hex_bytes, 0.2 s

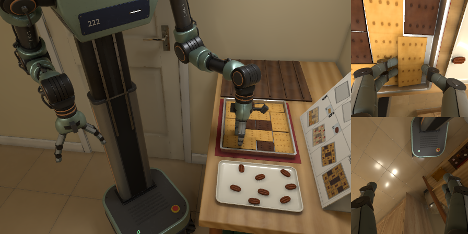R -353 631 650, 0 100 0, 83 0 56, 126, tips 0 -75 146, 12 74 147, -12 74 147. L 192 695 740, -2 99 -14, -18 -14 -97, 45, tips 0 32 145, 12 -30 146, -12 -30 146. Base. Camera 728, -4 62 78, 100 6 0

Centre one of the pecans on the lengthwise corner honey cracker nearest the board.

8078067FD8008008000008008008008008008008008008008018247F5722801800A27800800800800800800800800800800800800
